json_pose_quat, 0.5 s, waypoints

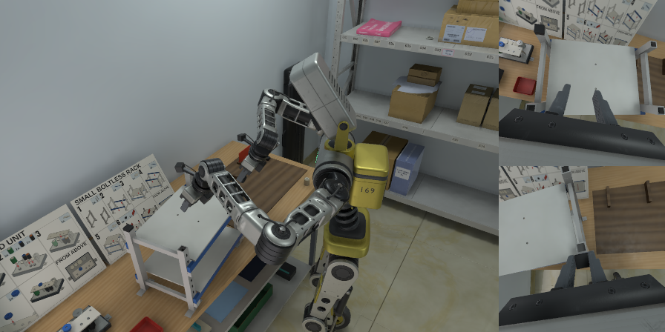R 379 50 1149, 49 -9 -87, -18 -98 0, 25. L 490 282 1182, 51 -18 -84, -34 -94 0, 43. Base. Camera 38 1124 1943, 23 -80 -55, -97 -26 -3
{"right": {"position": [0.379, 0.050, 1.149], "rotation": [0.022, 0.962, -0.090, 0.256], "gripper": 0.025}, "left": {"position": [0.490, 0.282, 1.182], "rotation": [0.049, 0.945, -0.166, 0.279], "gripper": 0.043}, "base": [0.000, 0.000, 0.000]}

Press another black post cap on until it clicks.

{"right": {"position": [0.382, 0.051, 1.144], "rotation": [0.022, 0.962, -0.089, 0.256], "gripper": 0.001}, "left": {"position": [0.490, 0.281, 1.183]}}
